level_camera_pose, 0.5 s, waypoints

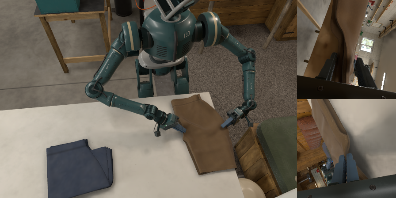R 185 1056 544, 82 53 -21, -50 85 15, 4. L 412 1085 579, -79 16 -59, -13 -99 -10, 40. Base. Camera 1086, 0 82 58, 100 0 0
R546764386582553479450585515004 L603771395421516441487401490040 B500500500

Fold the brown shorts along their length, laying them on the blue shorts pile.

R546763387582552478450585515000 L603770395421516441487401491042
